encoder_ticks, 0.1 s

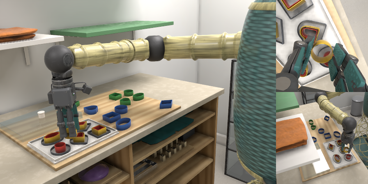R joints 86 5 95 90 -94 -96 54, 670 239 82, -1 -1 -100, -50 86 0, 41. Torso joints 563. Camera 47 834 469, 49 -82 -31, -86 -50 -4
3022,2106,3134,3071,982,958,2666,41,563

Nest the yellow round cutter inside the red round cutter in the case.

3021,2064,3132,3020,971,967,2656,37,562
